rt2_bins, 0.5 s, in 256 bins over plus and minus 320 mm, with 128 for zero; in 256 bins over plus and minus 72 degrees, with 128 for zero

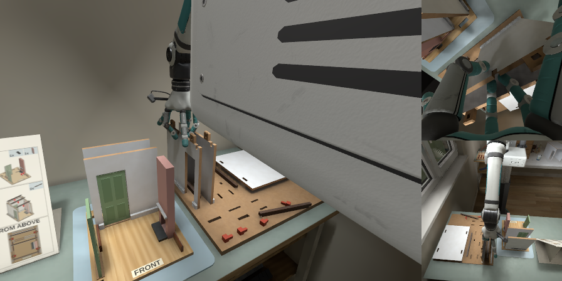R 694 26 223, 0 0 -100, 7 -100 0, 23, tips 0 -19 147, 113 -37 129, 11 16 147, -12 16 147, -113 -37 129. Base. Camera 58 258 469, 82 -45 -36, -46 -89 5

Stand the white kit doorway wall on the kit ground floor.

0 128 128 128 128 128 128 227 128 129 128 128 128 128 127 127 128 129 127 128 128 128 128 128 128 128
